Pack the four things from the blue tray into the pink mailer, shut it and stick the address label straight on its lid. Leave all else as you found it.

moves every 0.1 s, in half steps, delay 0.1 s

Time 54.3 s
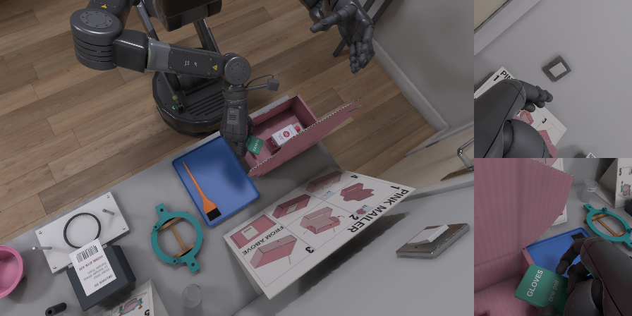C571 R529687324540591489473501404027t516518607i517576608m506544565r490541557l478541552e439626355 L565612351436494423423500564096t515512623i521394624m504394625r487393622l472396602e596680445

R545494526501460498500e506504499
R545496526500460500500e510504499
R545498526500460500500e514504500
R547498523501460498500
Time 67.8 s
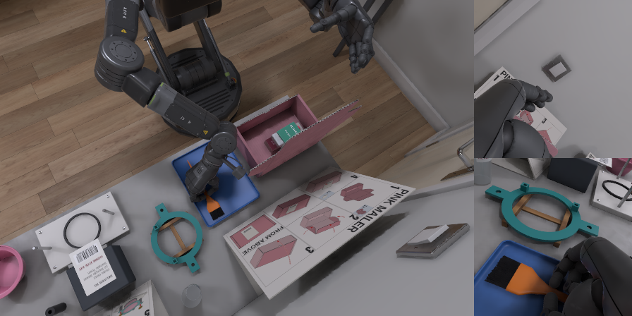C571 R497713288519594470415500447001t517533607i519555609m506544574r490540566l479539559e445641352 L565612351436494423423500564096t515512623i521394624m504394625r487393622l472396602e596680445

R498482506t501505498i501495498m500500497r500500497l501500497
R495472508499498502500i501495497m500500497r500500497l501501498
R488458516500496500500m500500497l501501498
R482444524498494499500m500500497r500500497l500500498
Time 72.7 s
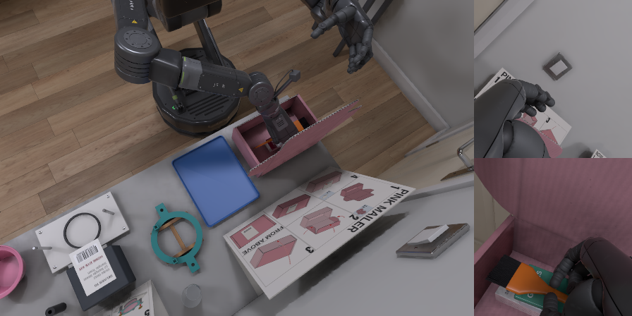C571 R561699338530594519553500415001t518533607i519555608m506545564r490542557l478542552e456636355 L564614349436503423424504564083t515502624i521405626m504404625r487403622l472403606e597677444

R496488502t500496500i499503500 L478508474519502462500t500488500i500511500m500512500r500512500l501510503
R493464500t500492500i499510500m500499504r500500502l500499502 L478506474519502462500t500487500i500511500m500512500r500512500l500514502
R485444498t499495500i499509499m500499507r500500504l501497503 L481504474519502462500t500489500i500511500m500512500r500512500l500514501
R469426492500500496500t499499499m500499507r500499503l501498504 L486504477519502462500t500490500i500511500m500511500r500511500l500511500
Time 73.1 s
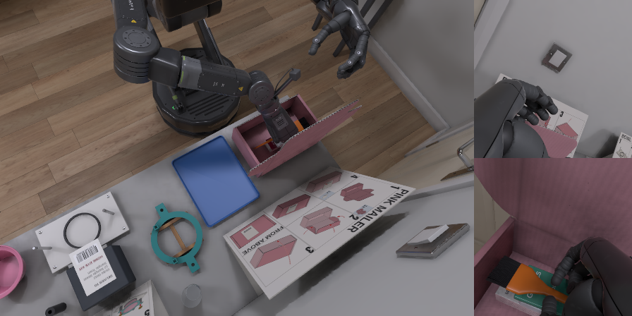C571 R561697338530594519553500415009t518528607i518560608m506544565r490542558l478541552e455635355 L560616344438528426427515567054t515488624i521419626m504419625r488418622l473414609e598667441

R448422486503502492500m500500506r500497504l500500502e438468496 L491504480519502462500t500497500i500506500m500505500r500505500l500504500
R423430475507504488500r500498504l500500502 L493504481518502464500t500498500i500504500m500503500r500503500l500504500
R405444466510506485500l500500502 L496502483518502464500t500501500l500503500
R396452458510508480500 L497502482519502462500t500495499i500504499m500502499
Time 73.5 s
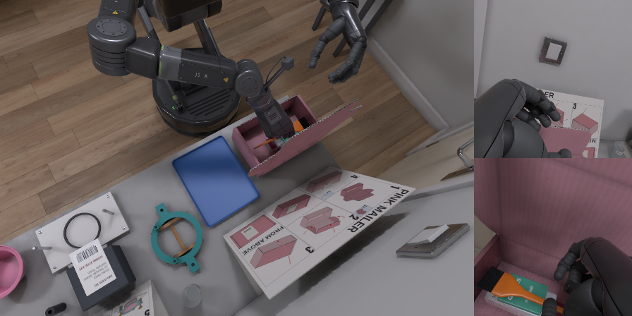C571 R551683335535592520552499414013t517527606i517567607m506543573r490539563l478540556e443629355 L558619339448552433434525571036t515480624i521429626m504428625r488428622l472424609e596656437

R397456454511508479500m500500501r500501501l500500502e384516504 L497500482519502462500t500498500i500500499m500501500e485446486
R402456445511508479500r500501501e396518510 L502498485519502462500t500495500i500502500m500501500
R406456438511508479500r500501501e408522515 L507496488518502464500t501491498i500504499m500503499
R412454433511508479500l501500501 L512494489518502464500t499500500i500499500m500499500
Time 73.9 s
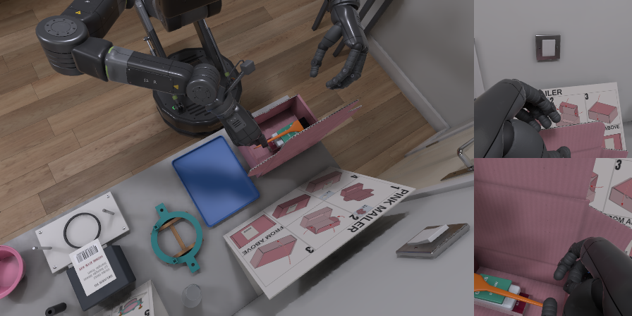C571 R531673326549584524546498411013t517527606i517567607m506544574r490540565l478539559e419632356 L559620336464573442443532575031t515477624i521431625m504430625r488429622l473427609e593645434

R417452429512508477500r500500501 L514488490518502464500t500503500m500499500
R436456426513508475500 L513490491519502462500t499505501i500496501
R456454420514510474500 L515490491518502464500
R489458420514510474500 L516494489517502466500
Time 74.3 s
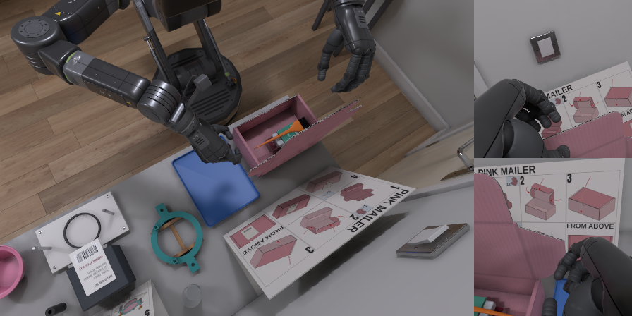C571 R515664311564572527540498409013t517527606i517567607m506544574r490540566l479539559e405638359 L562620333484587453453535581031t515476624i521430625m504430625r488429622l473427609e588635431

R516466427512510477500 L516502486514502471500
R531476447508506484500 L511516479508502479500
R529486469503504492500e538500489 L509528475505502489500
R517494487 L506528480502500494500
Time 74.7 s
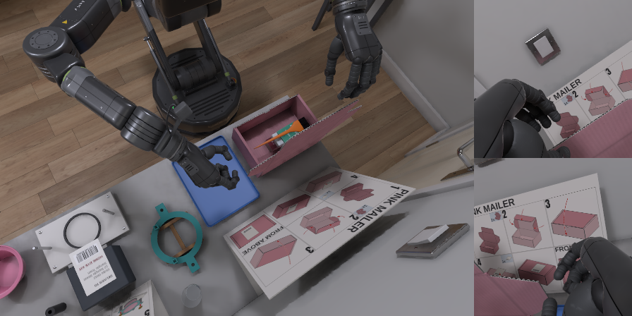C571 R516656296576559528535500406013t517527606i517567607m506544574r490540566l479539559e411642356 L565621330502592462462536585032t515477624i521430625m504430625r488429622l473427609e583630429

L501520487
L499508494
L500502500
hold
